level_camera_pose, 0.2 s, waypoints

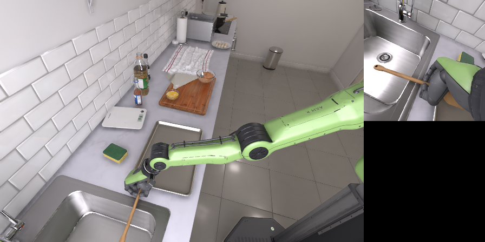R -119 685 302, 12 96 -26, -95 19 25, 0, tips 17 36 105, 19 55 108, 6 44 70, -10 40 61. Camera 698, 4 69 72, 100 -6 0
R470671325512596474405519525000t500500500i500500500m500500500r500500500

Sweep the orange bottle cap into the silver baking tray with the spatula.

R470669327509595471406518530000t502513492i503485491m500500497r500500497
